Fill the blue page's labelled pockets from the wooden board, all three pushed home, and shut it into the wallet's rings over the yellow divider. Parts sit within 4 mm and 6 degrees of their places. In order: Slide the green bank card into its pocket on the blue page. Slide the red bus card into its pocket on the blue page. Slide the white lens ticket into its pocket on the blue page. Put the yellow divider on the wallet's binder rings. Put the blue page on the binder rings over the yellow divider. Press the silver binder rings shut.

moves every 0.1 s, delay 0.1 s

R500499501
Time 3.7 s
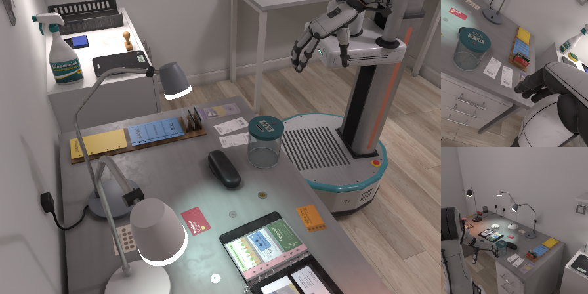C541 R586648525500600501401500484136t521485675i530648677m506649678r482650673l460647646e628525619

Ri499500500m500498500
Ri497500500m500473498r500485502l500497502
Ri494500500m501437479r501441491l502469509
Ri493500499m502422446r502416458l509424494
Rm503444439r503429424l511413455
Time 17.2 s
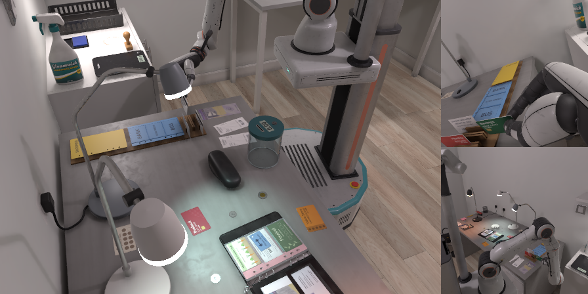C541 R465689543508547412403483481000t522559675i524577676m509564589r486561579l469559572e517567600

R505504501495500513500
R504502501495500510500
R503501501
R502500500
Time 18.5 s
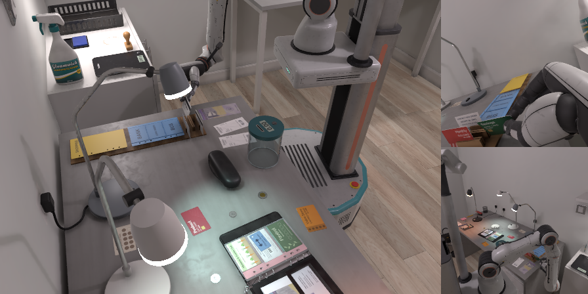C541 R468690540505541409406472482000t522558676i523578677m509563592r486560582l469558574e513576601

R507488496i500499499m500499504r500499503l501499503
R508488494t500501500i500498499r500499503
R507488493t500502499m500500503l500499502
R507488492
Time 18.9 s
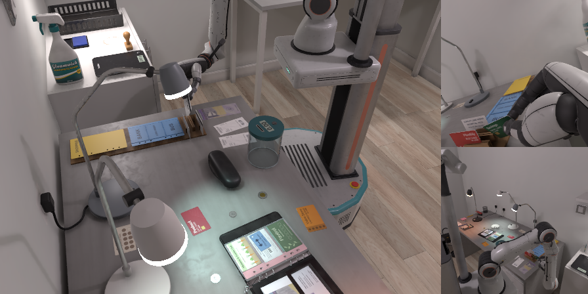C541 R471686538505541409406472482000t522558677i523578677m509562596r486559586l470557578e515570599

R507488492r500500501
R507487497t500501500l501500501
R505485504m500500501
R502483507r499499501
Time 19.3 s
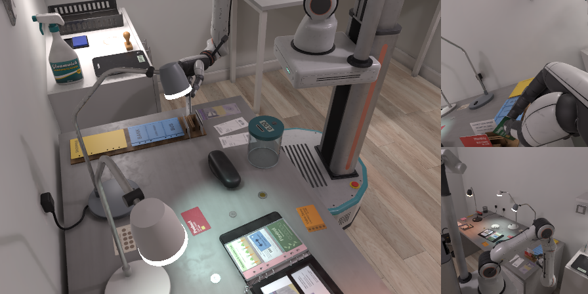C541 R473680536505541409406472482000t522558676i523578677m509562598r486559587l470556579e518565598

R501484507
R501490504
hold
hold
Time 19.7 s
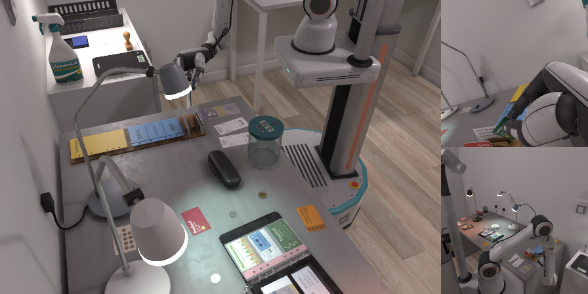C541 R473675538505541409406472482000t522558676i523578677m509562599r485558588l470556579e521562599

hold
hold
R493498499500500493500t500505499i501495499
R485498497500500484500t500507498i501493498m500500496r500501497l500501497
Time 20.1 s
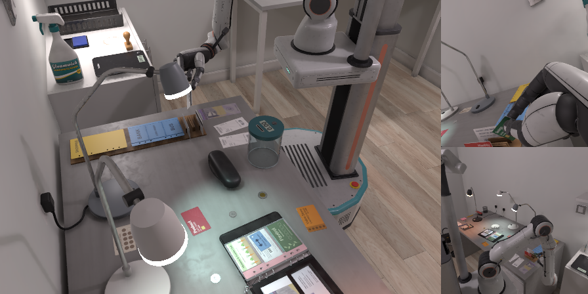C541 R473675538506541409405473482000t522558676i523578677m509562599r485558588l470556580e521561598

R478499495500500478500i501493498r500501496l501501497
R473499494501501474500t500507498i501493498m500500496r500501496l501501497
R472499494502502472500m500500496r500501496l501501497
R473499494503503472500m500500496r500501496l500501497
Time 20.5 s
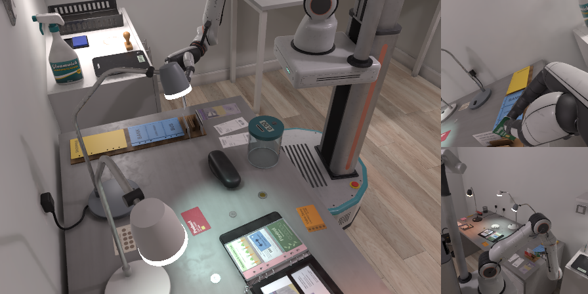C541 R463675536519535408402507482000t521559676i523577678m510562595r486559584l470557576e522559594

R474500493504505473500t501508497m500500496l500501497
R475501492505506474500i501493497m500501497r500502497l500501498
R475502491506507474500
R475503490506508475500
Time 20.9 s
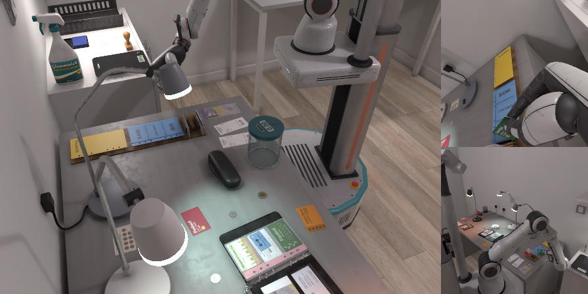C541 R452676533527529408412547489000t522559676i523577677m510563590r486560580l469559573e522558589

R475504490507509476500
R474505491507510476500
R473506492508511477500
R472508493509512477500
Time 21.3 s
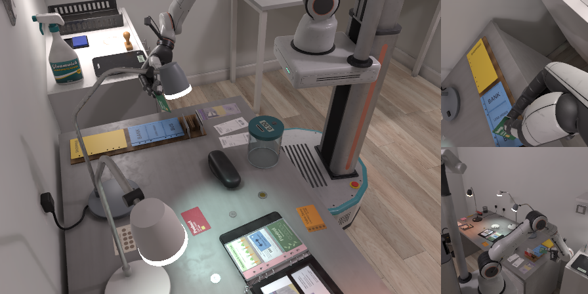C541 R441678529526527407435576504000t522560676i523577677m510563590r486561580l469559572e519562584

R472510494510513477500
R471511496510515477500
R470512498511517478500
R471513499512517478500
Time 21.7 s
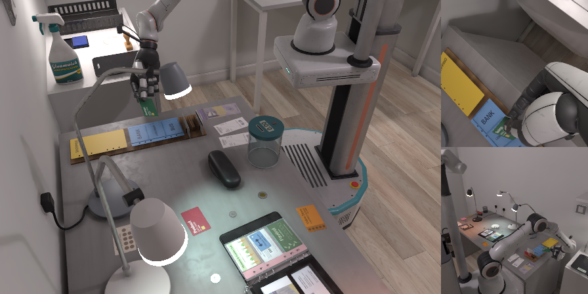C541 R427683526518533407468591526000t522560676i523577677m510563590r486561580l469559572e513571579

R476511499511515482500
R483508500509512488500
R492503500505507494500
hold
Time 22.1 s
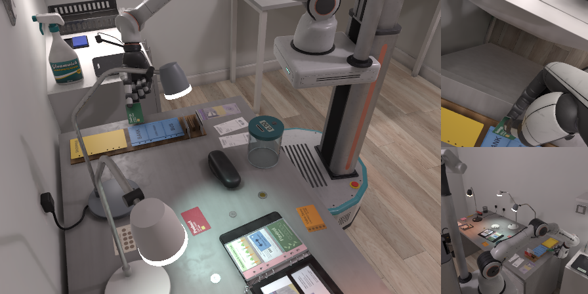C541 R417688526508543410497590543000t522560676i523577677m510563590r486561580l469559572e509580575

R501499501
hold
hold
R503502499499500500500
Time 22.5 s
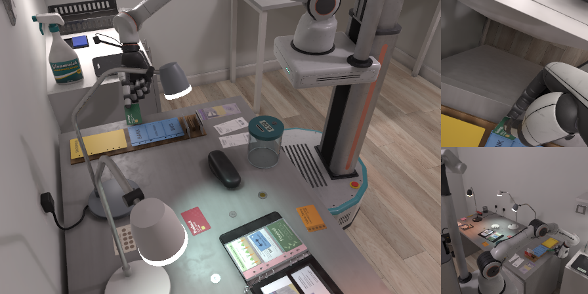C541 R417689527508543410498590543000t522560676i523577677m510563590r486561580l469559572e509580576

R504505498498501500500
R503506499498501500500
R501505501
hold
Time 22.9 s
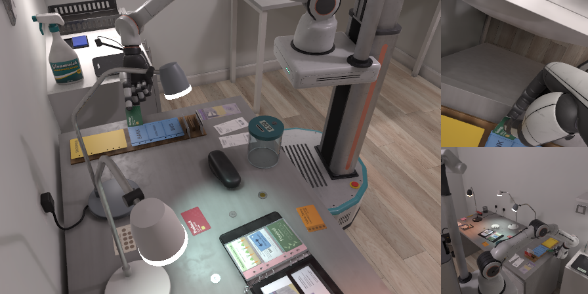C541 R418691526507542409498591542000t522560676i523577677m510563590r486561580l469559572e508581576

hold
hold
R502499499
R502499498
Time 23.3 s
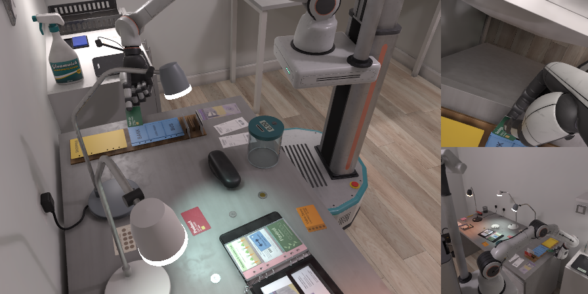C541 R418691526507542409498591541000t522560676i523577677m510563590r486561580l469559572e508581576

R502499498
R502499498
R502499497
hold
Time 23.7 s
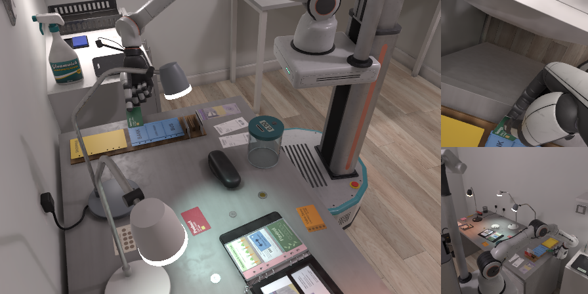C541 R418691525507541409498591541000t522560676i523577677m510563590r486561580l469559572e509580575

R502499499
R503499500
R503499501500499500500
R502499501
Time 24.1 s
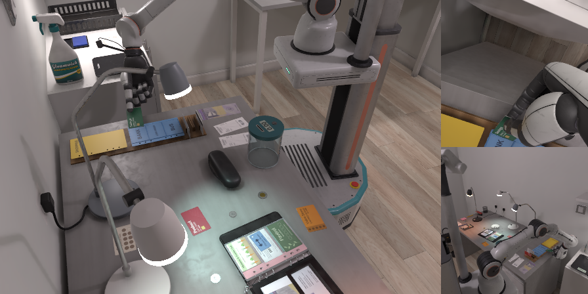C541 R419691524507542409498591541000t522560676i523577677m510563590r486561580l469559572e509580575

R500499500500498500500
R499499498500496500500
R498499498500495499500
R498499498500496500500t500505498i501494498
